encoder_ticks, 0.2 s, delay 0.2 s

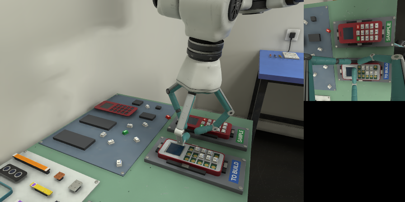R joints 91 9 -93 111 -102 93 110, 365 95 823, 13 -5 -99, -98 12 -14, 21, tips 0 -17 168, 15 8 167, -15 8 168. Torso joints 277. Base. Camera 117 402 1105, 70 -57 -43, -63 -78 -1
3088,2147,990,3311,887,3102,3297,21,0,-17,168,15,8,167,-15,8,168,277,0,0,2048

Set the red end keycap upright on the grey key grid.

3044,2257,1044,3197,924,3091,3672,22,0,-17,168,15,8,168,-15,9,168,277,0,0,2048
